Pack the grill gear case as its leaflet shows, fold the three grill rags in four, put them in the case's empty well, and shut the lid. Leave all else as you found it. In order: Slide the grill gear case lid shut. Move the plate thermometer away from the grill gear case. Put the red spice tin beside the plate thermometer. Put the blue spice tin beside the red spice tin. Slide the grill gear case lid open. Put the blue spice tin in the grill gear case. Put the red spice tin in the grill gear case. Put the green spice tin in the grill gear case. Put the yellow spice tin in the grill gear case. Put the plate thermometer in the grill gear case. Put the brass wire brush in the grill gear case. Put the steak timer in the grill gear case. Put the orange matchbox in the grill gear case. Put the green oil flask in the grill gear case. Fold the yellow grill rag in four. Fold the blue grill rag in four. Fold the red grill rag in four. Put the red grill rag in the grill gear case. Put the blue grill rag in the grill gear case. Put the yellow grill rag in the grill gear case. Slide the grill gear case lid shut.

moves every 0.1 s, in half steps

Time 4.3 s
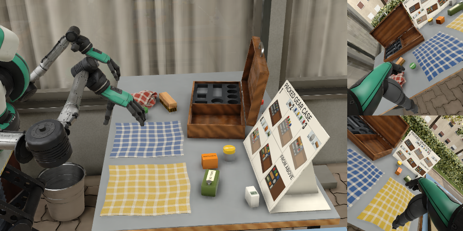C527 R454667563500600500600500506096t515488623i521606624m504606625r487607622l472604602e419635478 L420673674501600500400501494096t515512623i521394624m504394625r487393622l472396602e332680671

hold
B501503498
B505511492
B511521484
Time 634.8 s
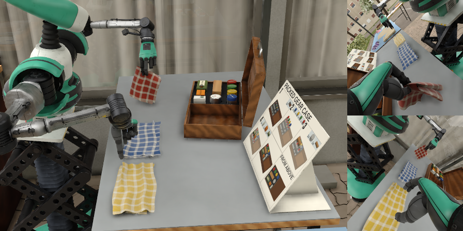C527 R451682546500600500496500600070t515505625i524589625m506589625r490540566l479539559e377639499 L462681709500600499499501600000t515467625i524454624m507452626r490457556l478458551e385638756

hold
hold
hold
hold
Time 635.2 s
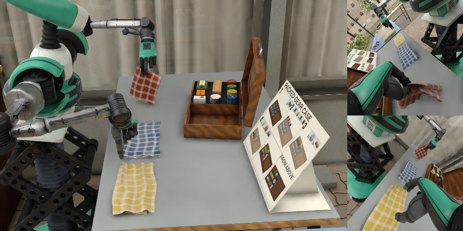C527 R451682546500600500496500600070t515505625i524589625m506589625r490540566l479539559e377639499 L462681709500600499499501600000t515467625i524454624m507452626r490457556l478458551e386638756

hold
hold
hold
hold
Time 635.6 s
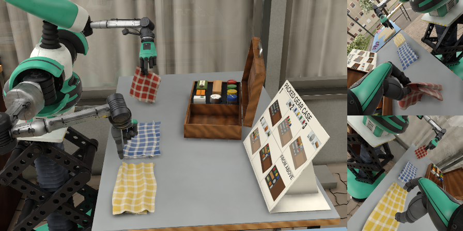C527 R451682546500600500496500600070t515505625i524589625m506589625r490540566l479539559e377639499 L462681709500600499499501600000t515467625i524454624m507452626r490457556l478458551e386638756

hold
L503498492498496499500
L508498484499490497500
L511500476499484497500
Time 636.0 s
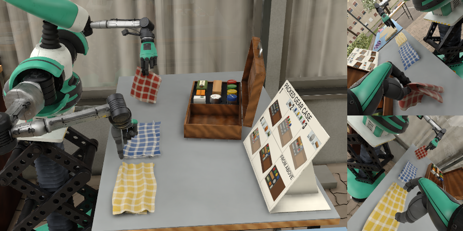C527 R451682546500600500496500600070t515505625i524589625m506589625r490540566l479539559e377639499 L463681707501600499494502600000t515467625i524454624m507452626r490457556l478458551e385638756

L512500473499480497500
L512498473498480499500
L515498471498480499500
L515498471498480499500
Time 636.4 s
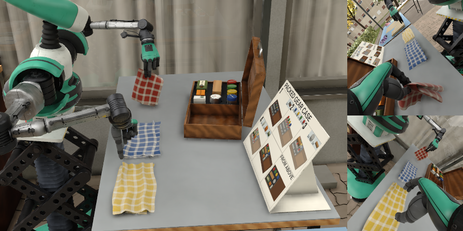C527 R451682546500600500496500600070t515505625i524589625m506589625r490540566l479539559e377639499 L465681701501600498480503598000t515467625i524454624m507452626r490457556l478458551e386638756

L515500471499480497500
L513498471499478497500
L513498471499478497500
L513498471499480497500
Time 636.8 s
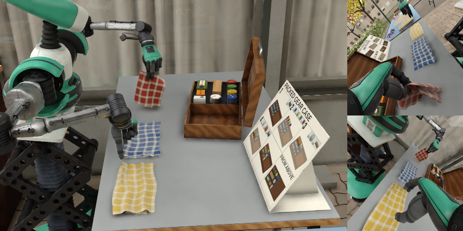C527 R451682546500600500496500600070t515505625i524589625m506589625r490540566l479539559e377639499 L468681695503600497466504594000t515467625i524454624m507452626r490457556l478458551e386639756

L514500469499480497500
L514500469496480499500
L513498471496480499500
L513498471499480497500
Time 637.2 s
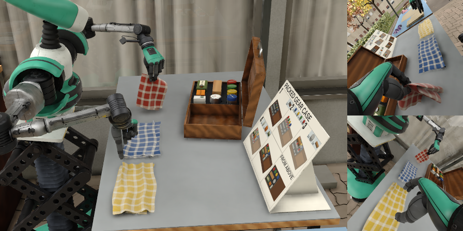C527 R452682546500600500496500600070t515505625i524589625m506589625r490540566l479539559e377639499 L471681689504600496453506588000t514467625i524454624m507452626r490457556l478458551e388641755

L513498471499478497500
L513500471499478497500
L515500471499480497500
L515500471498480499500
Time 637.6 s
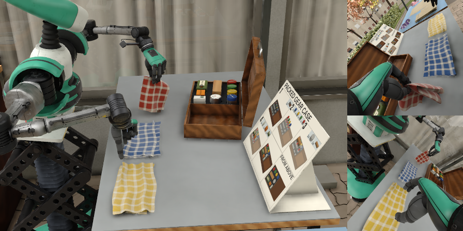C527 R451682546500600500496500600070t515505625i524589625m506589625r490540566l479539559e377639499 L474681682506600496440507580000t514467625i524454624m507452626r490457556l478458551e391644755

L513498471498480499500
L513498471499480497500
L513498471499478497500
L514500469499478497500
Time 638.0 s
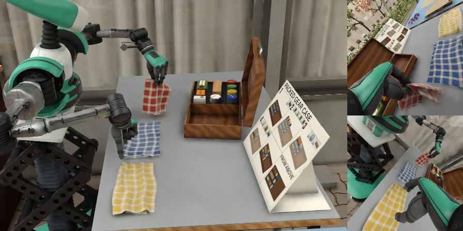C527 R451682546500600500496500600070t515505625i524589625m506589625r490540566l479539559e377639499 L477680676508600496429509570000t514467625i524454624m507452626r490457556l478458551e396648754

L513500471499480497500
L513500471499480497500
L513498471498480499500e535518487
L513498471498480499500
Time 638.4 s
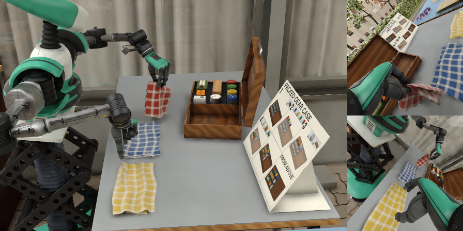C527 R451682546500600500496500600070t515505625i524589625m506589625r490540566l479539559e377639499 L480680670509599495420510559000t514467625i524454624m507452626r490457556l478458551e403653751

L513498471499480497500
L514500469499480497500
L514500469499480497500
L513500471498478499500
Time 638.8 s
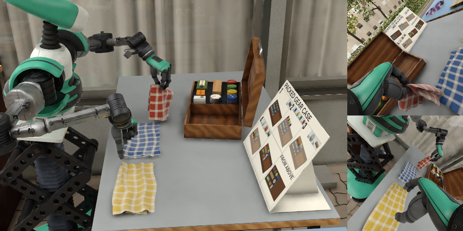C527 R451682546500600500496500600070t515505625i524589625m506589625r490540566l479539559e377639499 L483680664511599496412512546000t514467625i524454624m507452626r490457556l478458551e411657748

L513498471500478500500
L513498471501480498500
L513498471499480497500
L513500471499480497500
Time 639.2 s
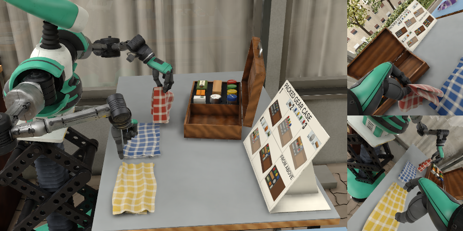C527 R452682546500600500496500600070t515505625i524589625m506589625r490540566l479539559e377639499 L486680658513599496406513532000t514467625i524454624m507452626r490457556l478458551e419662742

L514500469499480497500
L514500469499480497500
L512500473498480499500
L510498478500484500500
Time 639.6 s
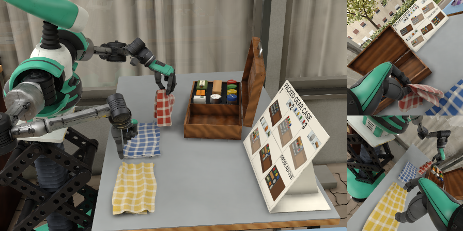C527 R452682546500600500496500600070t515505625i524589625m506589625r490540566l479539559e377639499 L489680652514599497403514519000t514467625i524454624m507452626r490457556l478458551e427665734

L508498484500488500500
L503500491
L501500498501498498500
hold
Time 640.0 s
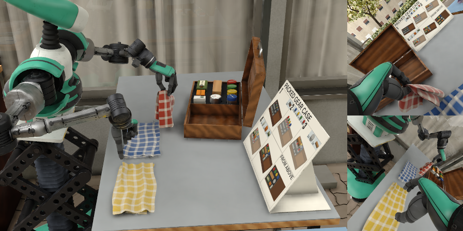C527 R452682546500600500496500600070t515505625i524589625m506589625r490540566l479539559e377639499 L489680651514599498402515515000t514467625i524454624m507452626r490457556l478458551e430666731

hold
hold
hold
hold
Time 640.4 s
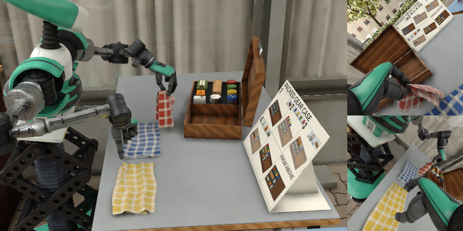C527 R452682546500600500496500600070t515505625i524589625m506589625r490540566l479539559e377639499 L489680651515599498402515515000t514467625i524454624m507452626r490457556l478458551e430666731

hold
hold
hold
hold
